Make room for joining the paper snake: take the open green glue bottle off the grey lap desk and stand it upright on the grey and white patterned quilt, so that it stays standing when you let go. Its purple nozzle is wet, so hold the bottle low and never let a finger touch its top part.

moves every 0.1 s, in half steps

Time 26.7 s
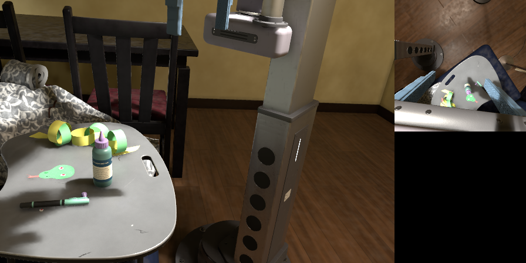C524 R506520408500600500438500421128e532441479

R500500500500500500496
R496508506498494501500
R486522514494488502495
R475536523492480506500
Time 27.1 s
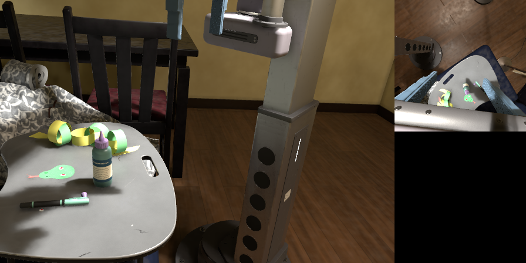C524 R504524410499600497443497418119e532439481

R469546530490472506496
R466552534490466506500
R464556534489466509496
R463556535490468513500
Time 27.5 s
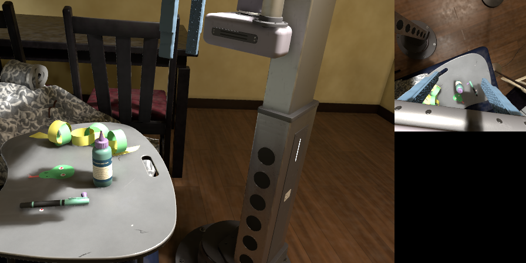C524 R496535417494599488465487407111e532435488

R463556537490468513495
R464556534491468515500
R464556534492468516496
R464554532494468516500
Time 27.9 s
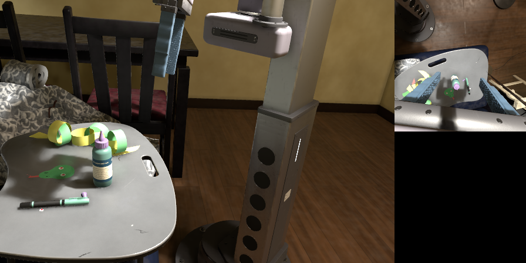C524 R488548425487597479491478403102e530433492

R463552531494468518496
R464552528495470519500
R467550525497470519496
R470550521498470520500
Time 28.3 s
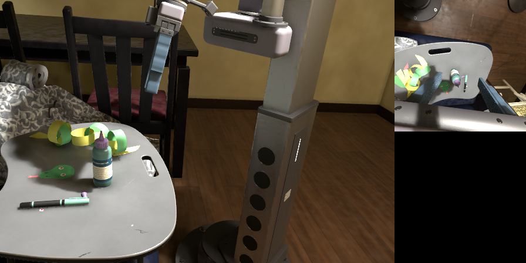C524 R481559431480594472516475404094e526435492

R469548519498470520495
R469546515500470520500
R470544512500470522496
R473542507500470522500
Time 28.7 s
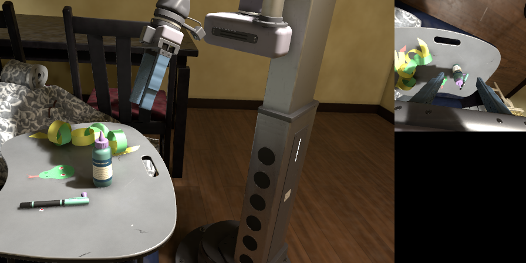C524 R475569434473590466541479411085e520439489

R472540505500470522496
R473538503503472523500
R475538497503472523495
R479534491503472523500
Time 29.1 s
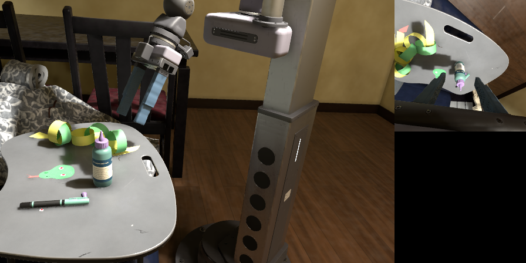C524 R469577434466586461562489422076e514445485

R482532488502472521496
R486526486503476518500
R489518489504484514500
R494510492501490508500
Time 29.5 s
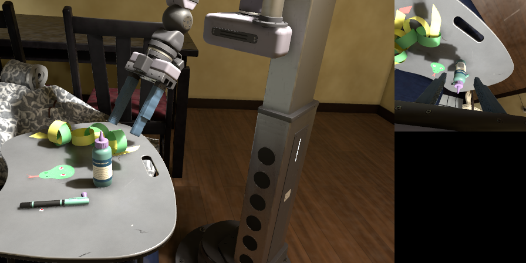C524 R467582431462583458574499432072e511451481

hold
hold
hold
R492518490
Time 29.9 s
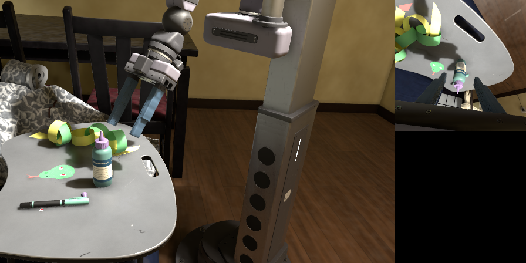C524 R466583431462582457575500434072e510452481

R482536482501500502497
R477550475
R474554470
R472556470500500500497
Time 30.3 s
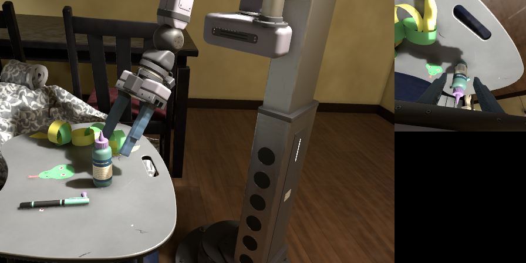C524 R461594425462582457575501434066e506462476

R472554470
R477548475500500500497
R483542479
R484532483498500501497
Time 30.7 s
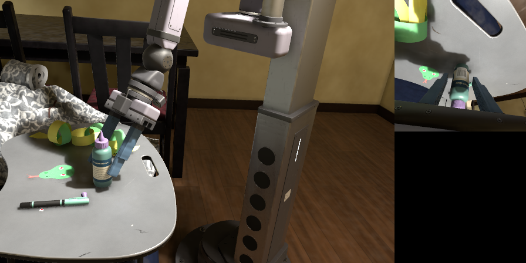C524 R456604420462582457575501434060e503474473

R488526486
R492514492500500500497
hold
R500498500500500500497
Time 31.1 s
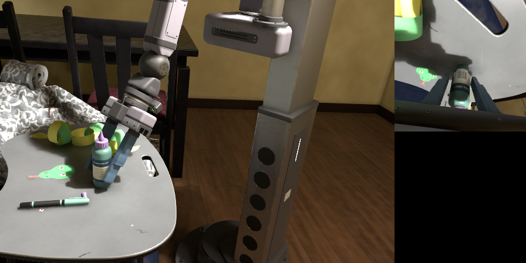C524 R455606418462582457575500434057e502478472

hold
R500500500500500500497
hold
R500500500500500500497
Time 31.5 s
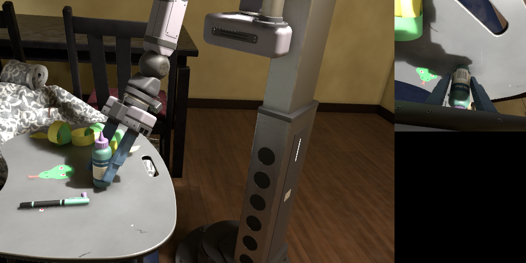C524 R455606418462582457575500434048e502478472

hold
R500500500500500500497
hold
R500500500500500500497
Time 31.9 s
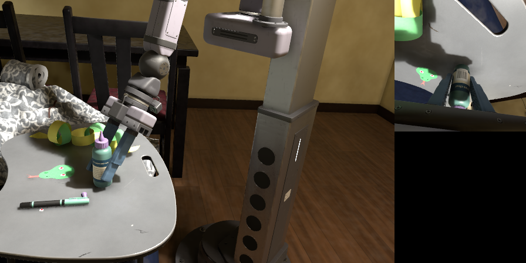C524 R455606418462582457575500434042e502478472

hold
R500500500500500500497
hold
hold
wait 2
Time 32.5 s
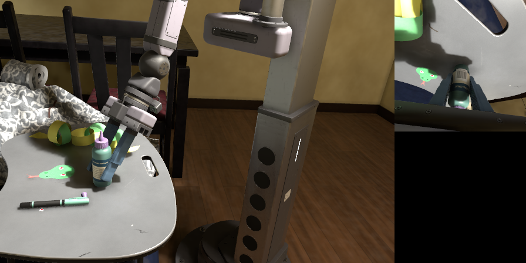C524 R455606418462582457575500434041e502478472

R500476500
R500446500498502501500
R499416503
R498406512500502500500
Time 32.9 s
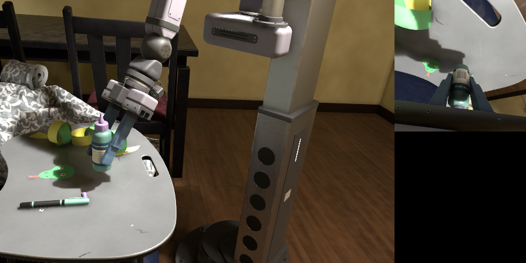C524 R455593419461581457574500433041e504469474

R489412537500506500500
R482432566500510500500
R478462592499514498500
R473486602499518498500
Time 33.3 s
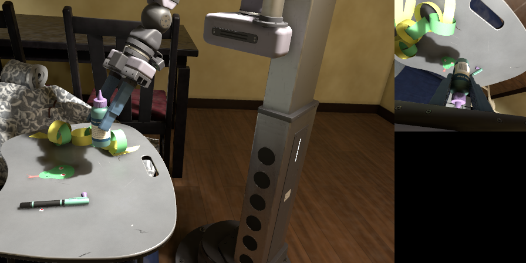C524 R451581434458582460568499427041e505455484

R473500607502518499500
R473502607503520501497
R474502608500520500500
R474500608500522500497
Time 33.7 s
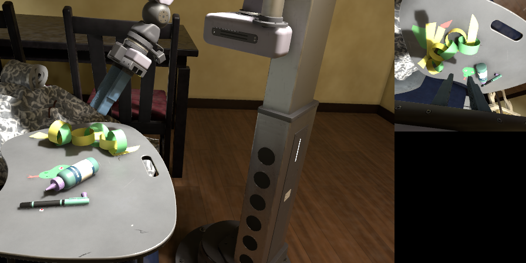C524 R445581458453582466557499418033e500451494

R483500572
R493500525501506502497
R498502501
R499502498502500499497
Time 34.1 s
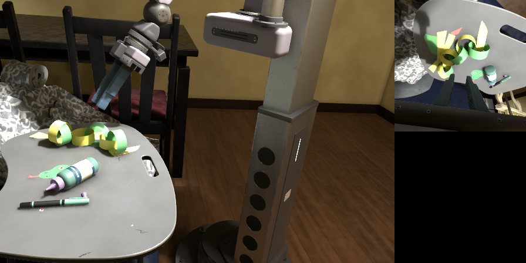C524 R444581464451582469553500415027e499450498

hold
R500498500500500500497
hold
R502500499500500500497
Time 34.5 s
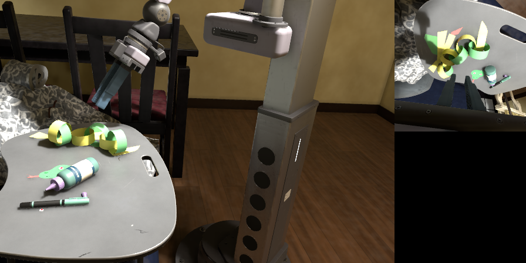C524 R444581464451582469553500415021e499450498

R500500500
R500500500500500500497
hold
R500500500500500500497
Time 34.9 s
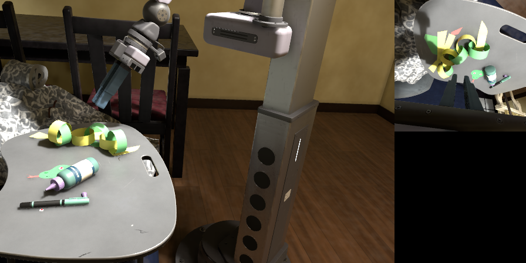C524 R444581464451582469553500415015e499450498

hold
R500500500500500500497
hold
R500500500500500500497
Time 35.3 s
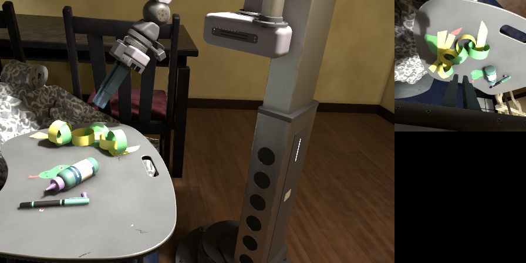C524 R444581464451582469553500415008e499450498

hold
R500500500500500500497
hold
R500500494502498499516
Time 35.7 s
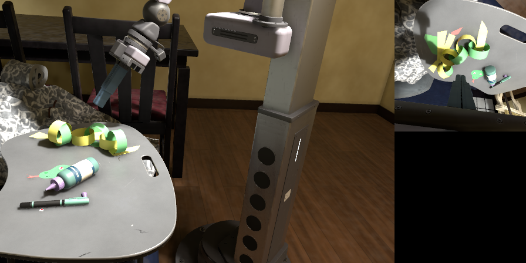C524 R444581464451582469553500415002e499450498

R500500478507492495500
R500500459514486492511
R502498443519480488500
R503500434520476485512
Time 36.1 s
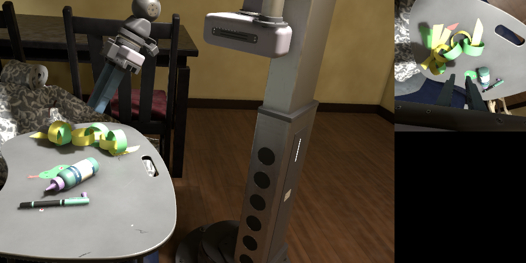C524 R444581454461588473563504423038e501450494

R501498430522474484500
R502500428521476483511
R505500424518476480500
R506502426515474479511
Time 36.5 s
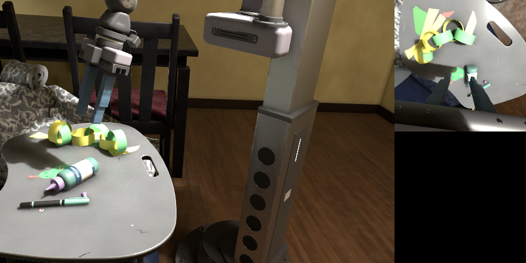C524 R444581438478596481577505437060e501456487

R504506427513474479500
R504512438510480483511
R502520458506488489500
R501520476502492495500
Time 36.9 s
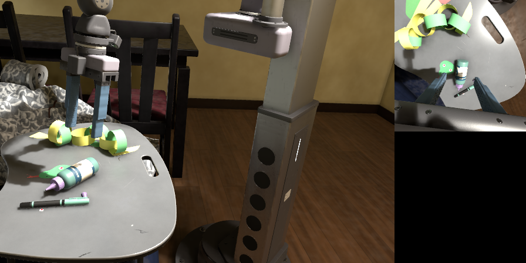C524 R445584427491599486585500448072e498469480

hold
hold
hold
hold
hold
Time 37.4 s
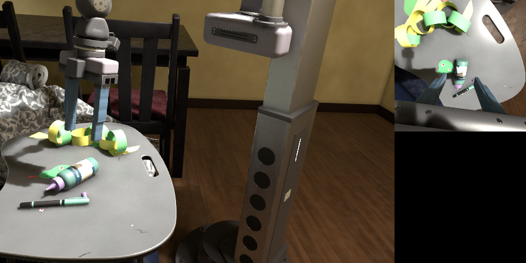C524 R445585426491598485586500449072e498471479

R497522497500500500497
R495544493500500500496
R496560491500500500497
R495562489498498501500
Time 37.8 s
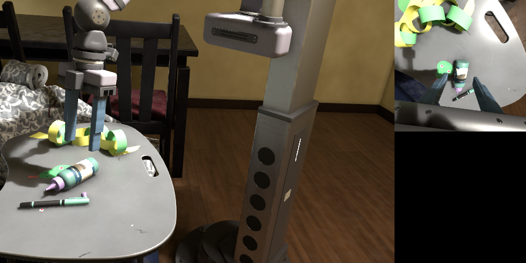C524 R444593425491599485586500448066e496478478

R496562491498498501497
R494556492
R495544493500500500497
R498532494
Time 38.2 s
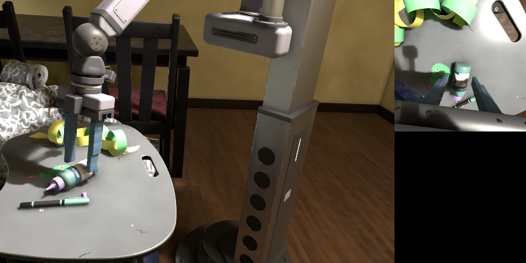C524 R443605423492599485586500449060e495490476

R498526494500500500497
R498522496
R499514498500500500497
hold
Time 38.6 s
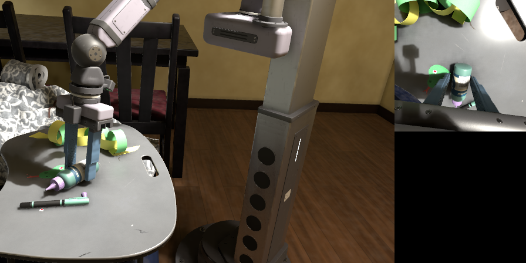C524 R443610423492599485586500449054e495496476

hold
R500500500498500501497
hold
R498500501500500500497
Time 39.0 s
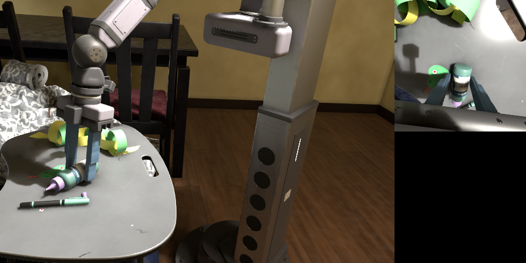C524 R443610423491598484586499449051e495495476

hold
R500500500500500500497
hold
R500500500500500500497
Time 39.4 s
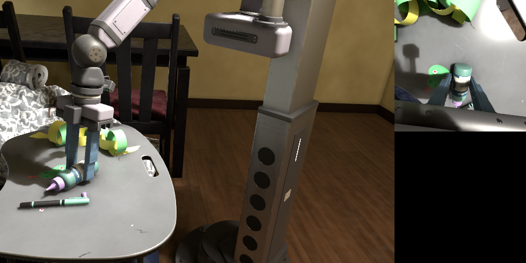C524 R443610423491598484586500449045e495495476

hold
R500500500500500500497
hold
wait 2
R500482500500504500500
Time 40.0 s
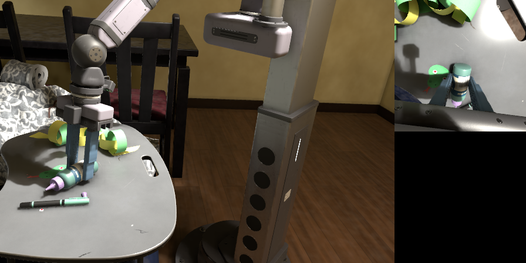C524 R443610423491598485586500449041e495495476

R502466499500510500500
R506462498501520497500
R514470498502530495500
R520478496502534495500
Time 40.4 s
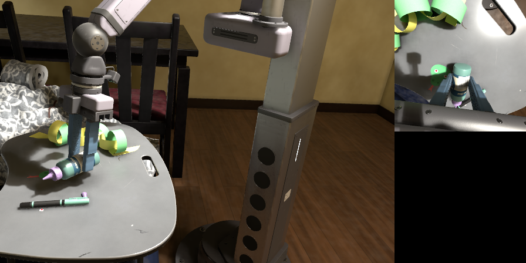C524 R444603422491599486578498438041e496489475

R526484496502534495500
R531492496502534495500
R533496495504536494500
R532498493505536496500
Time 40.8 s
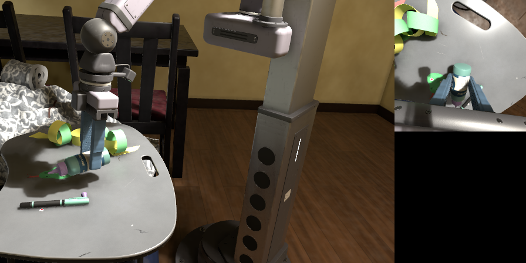C524 R451601421492599491559497419041e499485473

R532500493503536497500
R534500494503536497500
R533500495503536497500
R533498495504534498500
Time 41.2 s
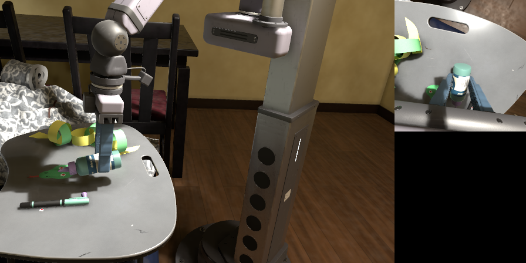C524 R458601420492600495535498406041e502484470

R533498495504534498500
R534498492502536499500
R533500495503536501500
R533500495503536501500
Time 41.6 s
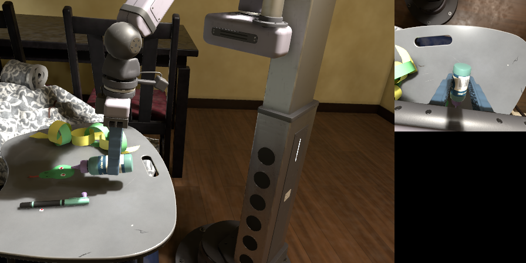C524 R465601419492600500510500400041e506482467

R533500495503536501500
R533498495503534503500
R534498494503534503500
R534498492502536504500
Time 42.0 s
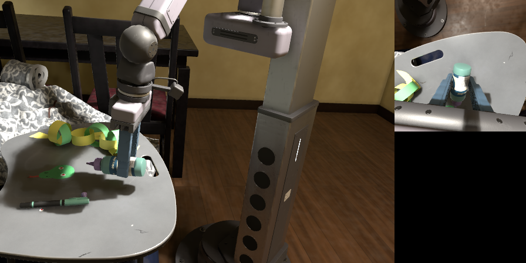C524 R472601418491599504483503401041e510482465

R532500493502536504500
R532502493502536504500
R532506493500536506500
R526512496500534506500
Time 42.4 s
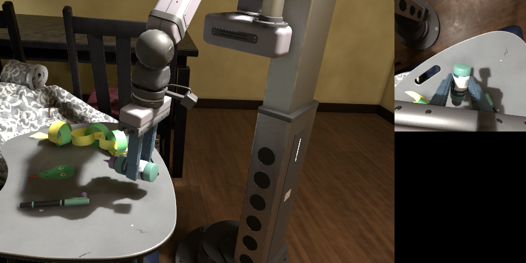C524 R479601416489599508457502410041e515482462

R521520498500532506500
R513524499500528504500
R508524499500522504500
R502524499
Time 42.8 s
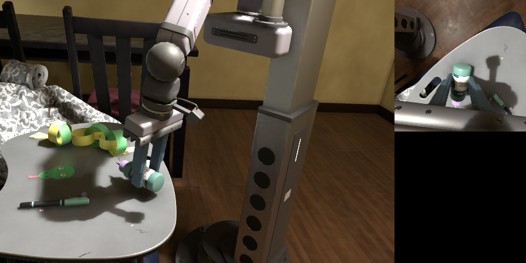C524 R482606416487599511439500421041e517486460

R500522500
R500514500
hold
hold
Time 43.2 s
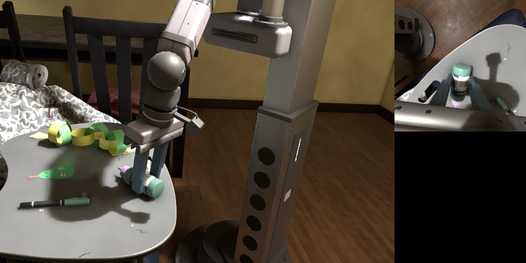C524 R482609416486598511439500421041e517489460

hold
R498500501500502500521
hold
R500500500
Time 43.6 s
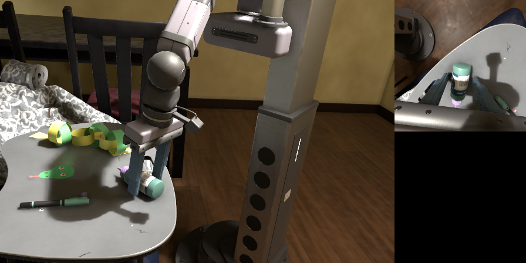C524 R482609416486598511438500422062e517489460

hold
R502500499495500493500
R502500499486500482500
R502500499480500474500
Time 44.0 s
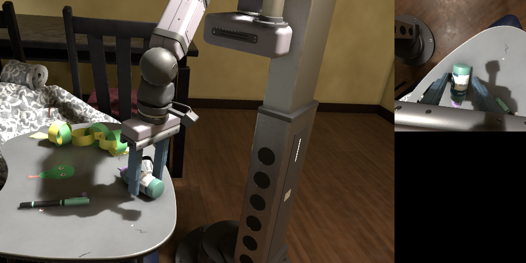C524 R482609416495600504438500422062e515487461

R502500499477500471500
R504500498477500471500
R504500498477500471500
R504500498477500471500
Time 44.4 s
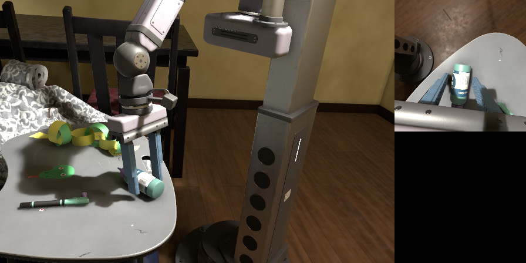C524 R483609415516598488438500422062e506486467

R501500497477500471500
R503498497477500471500
R503498497477500471500
R503498497477500471500
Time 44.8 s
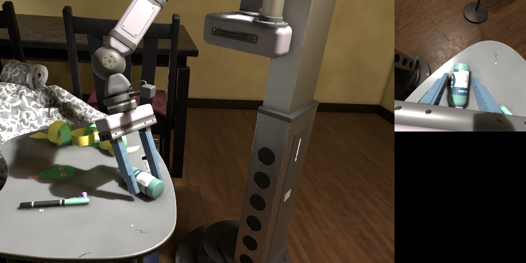C524 R483609415536589472438501422062e498492473

R504498498477500471500
R504498498477500471500
R501498497477500471500
R502498499482500477500
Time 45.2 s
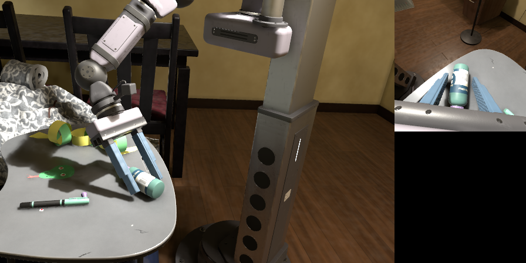C524 R484609414554573458438501422062e492506480

R502500499491500489500
hold
hold
hold
R498500501500500500497
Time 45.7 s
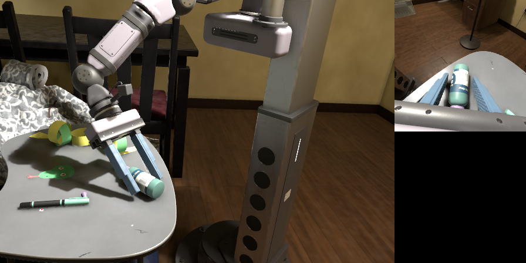C524 R484609414556571456438501422062e492511482

R500500500500500500496
R500500500500500500497
R500500500
R500500500500500500497
